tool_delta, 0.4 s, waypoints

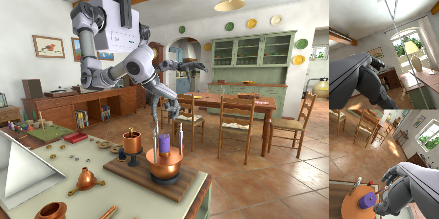R -4 178 590, -1 100 -1, 88 2 48, 58, tips 15 10 125, 24 84 126, 5 83 126, -11 40 67, -27 38 59. L 209 41 1068, 42 71 -57, -71 65 28, 96, tips 15 12 123, 26 -105 124, 5 -106 125, -16 -106 122, -40 -102 103. Base. Camera 467, 0 25 97, 100 1 0

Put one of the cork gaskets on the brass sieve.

R500500500500500500538t501478499i502521498m500522500r496561556l489556548 L500500500 B500500500
